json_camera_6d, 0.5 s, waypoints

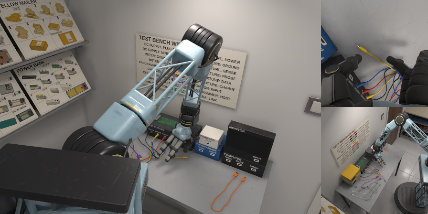R 106 248 1373, -15 90 41, -76 16 -63, 70, tips 0 -48 174, 30 122 159, 0 45 177, -30 124 157. Base. Camera 975, 2 -86 -52
{"arm": {"position": [0.106, 0.248, 1.373], "rotation": [0.636, 0.407, -0.656, -0.757, 0.162, -0.633], "gripper": 0.070, "thumb": [0.000, -0.048, 0.174], "index": [0.030, 0.122, 0.159], "middle": [0.000, 0.045, 0.177], "ring": [-0.030, 0.124, 0.157]}, "base": [0.000, 0.000, 0.000]}

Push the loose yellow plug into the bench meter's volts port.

{"arm": {"position": [0.108, 0.276, 1.389], "rotation": [0.635, 0.407, -0.656, -0.758, 0.165, -0.631], "gripper": 0.070, "thumb": [0.000, -0.048, 0.174], "index": [0.030, 0.126, 0.156], "middle": [0.000, 0.045, 0.177], "ring": [-0.030, 0.124, 0.157]}, "base": [0.000, 0.000, -0.001]}
